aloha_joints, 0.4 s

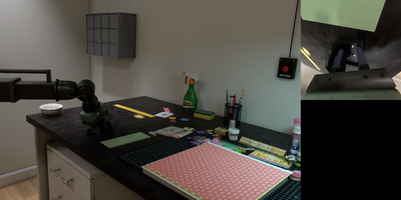R joints 36 111 119 17 -75 42, 629 -356 31, 38 7 -92, -91 -16 -38, 31. Torso joints 480. Base. Camera 43 -1263 408, 67 71 -23, 73 -68 4
[0.626, 0.111, 0.119, 0.290, -1.302, 0.727, 0.32, 0.480, 0.000, 0.000, 0.000]

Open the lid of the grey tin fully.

[0.625, 0.111, 0.119, 0.328, -1.265, 0.716, 0.56, 0.481, 0.000, 0.000, 0.000]
